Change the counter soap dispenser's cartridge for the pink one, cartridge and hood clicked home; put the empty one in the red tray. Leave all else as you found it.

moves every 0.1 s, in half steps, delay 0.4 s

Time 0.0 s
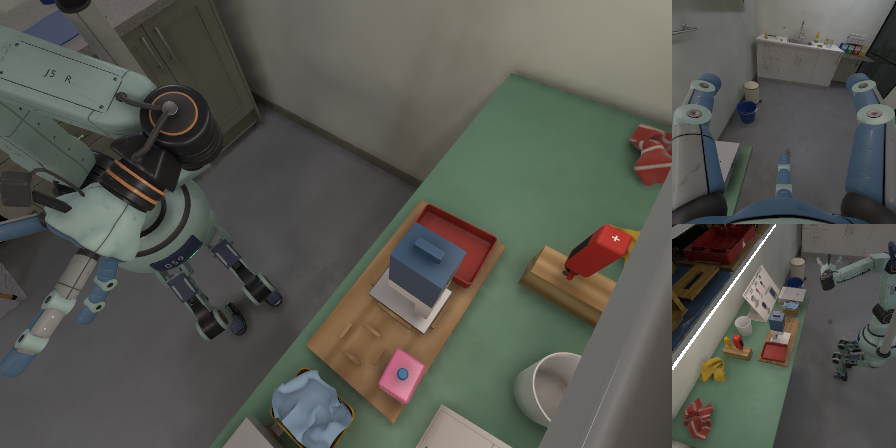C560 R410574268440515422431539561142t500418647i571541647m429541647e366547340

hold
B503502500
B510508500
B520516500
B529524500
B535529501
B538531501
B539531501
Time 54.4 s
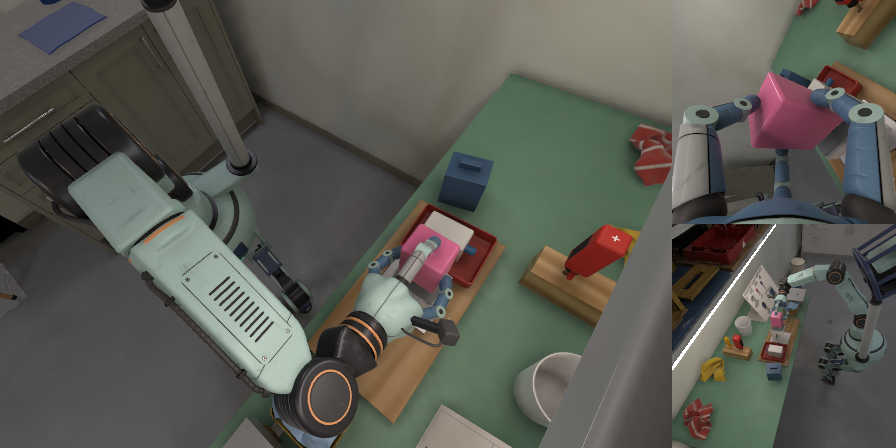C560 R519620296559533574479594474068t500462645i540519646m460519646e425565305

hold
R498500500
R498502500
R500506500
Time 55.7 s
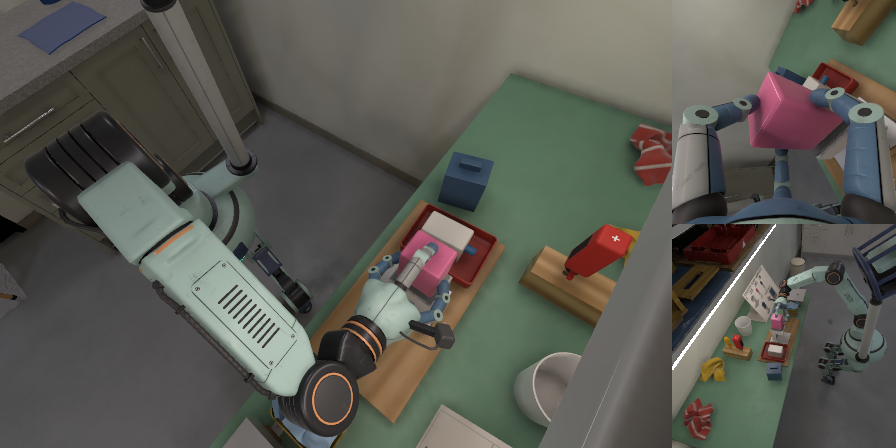C560 R519625296559533573479594474068t500462645i539518646m460519646e426566304

R502518502
R500520502
R502520502i469496492
R500520500
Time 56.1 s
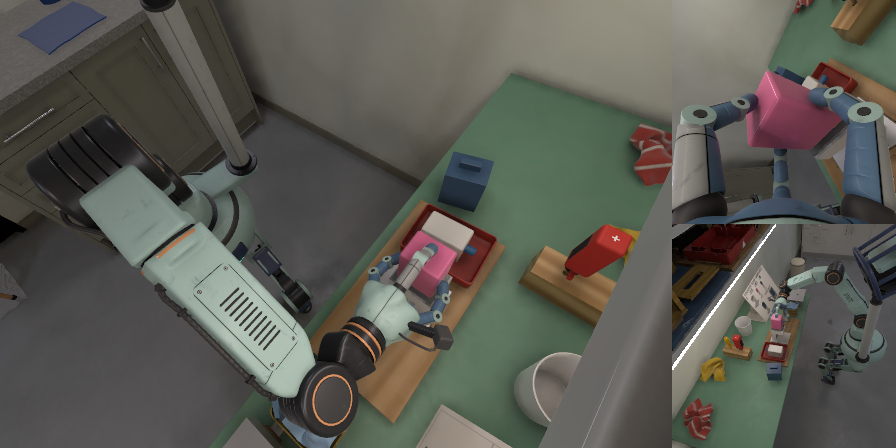C560 R519626296559533574479594475068t500459646i539516646m460516646e427567304

R502522502
R503524504t500513497i472493492m528492492
R502498502500500502500
hold
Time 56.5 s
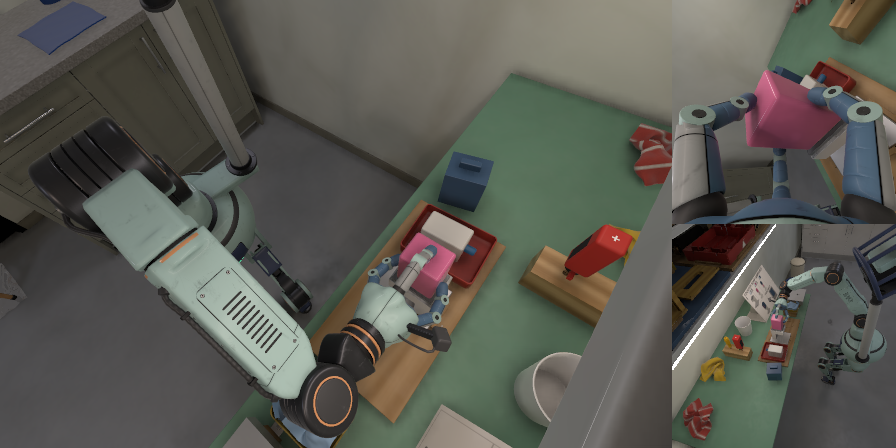C560 R519628296560532574480595475069t500458646i539515646m460515646e427568303

hold
Rt500512498i472492491m529491491
hold
hold
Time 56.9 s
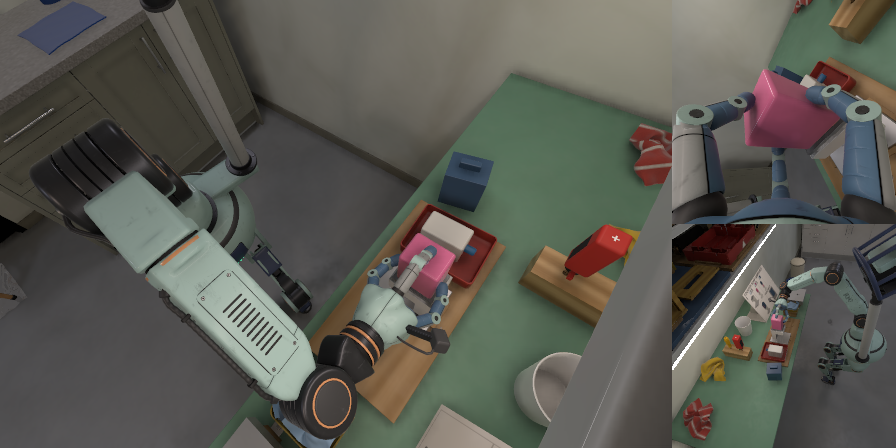C560 R519628296560532574480595476068t500458645i539514646m460514646e427568303

R503496504498498502500
R503492504
hold
Rt500509498i471490491m529488491
Ri471489491
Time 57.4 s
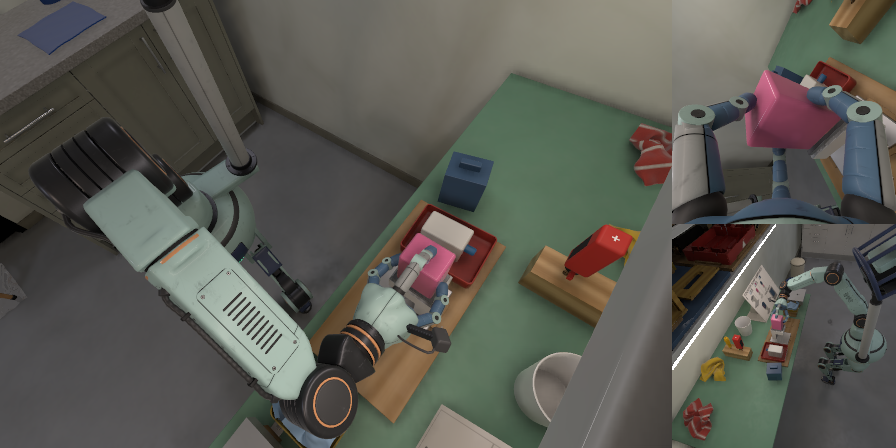C560 R519628296559532574479595475068t500458645i540514646m460515646e427568303

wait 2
Rt500504499i485494497m515493497
Rt500499500i499500500m501500500
Rt500498500i502501500m498501500
Rt500496500i503502500m497502500
Rt500489501i507506500m493506500
Rt500487501i510510500m491509500
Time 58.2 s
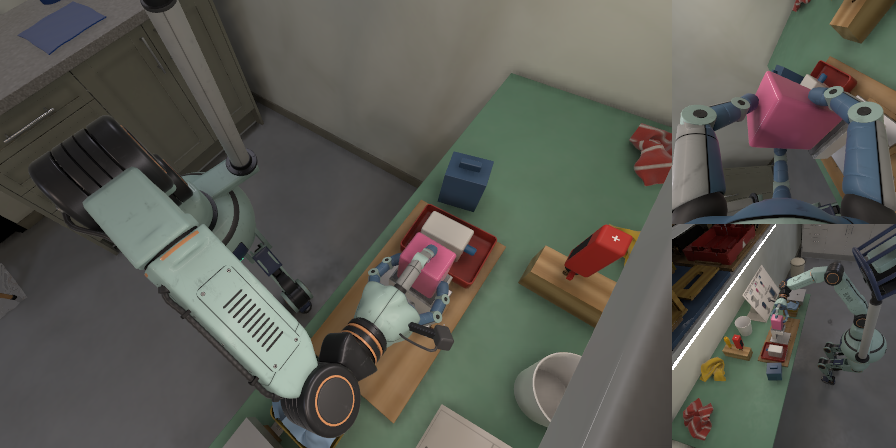C560 R519627296559533574479594474068t500460645i540516646m460517646e427567303

Ri506509500m495508500
Rt500495500i502505500
Rt500498500i499502500
hold
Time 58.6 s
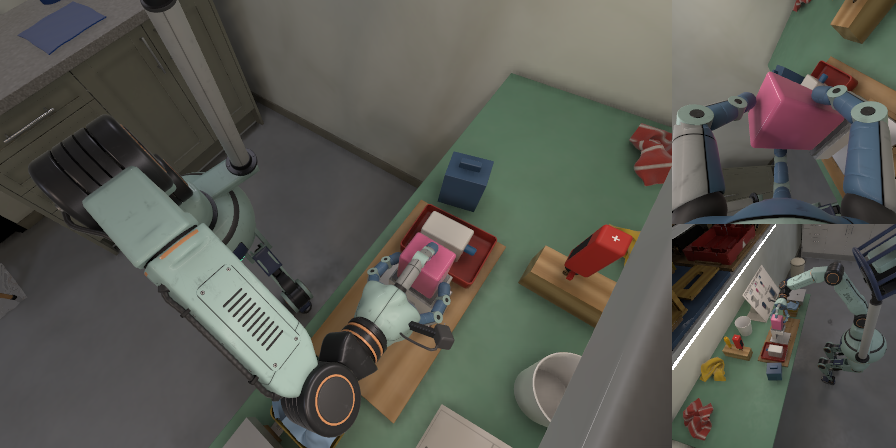C560 R519627296559533574479594474075t500457645i543518646m457519646e427567304

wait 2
R486492484t500497500i502502500m498502500
R471484465
R457470451496502499500t500497500
R451460448490502497500
